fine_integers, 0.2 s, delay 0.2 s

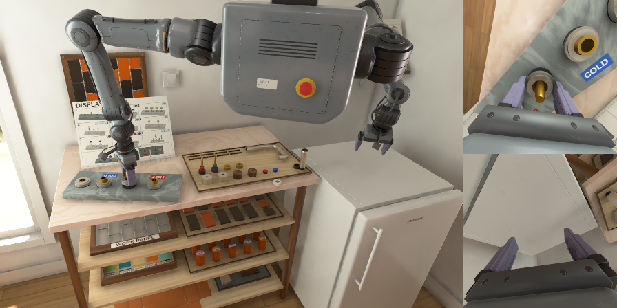R 389 -359 189, 47 0 -88, 0 100 0, 94. L 75 566 65, 0 0 -100, 68 74 0, 55. Base. Camera -861 -42 766, 86 18 -48, 23 -97 4
38939,-35874,18851,56,26548,22,9400,7478,56593,6467,-11384,-29279,1,5520,0,0,0

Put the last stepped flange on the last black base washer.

38935,-35866,18850,57,26549,23,9400,7472,56619,5593,-11384,-29276,5,4523,-4,10,0
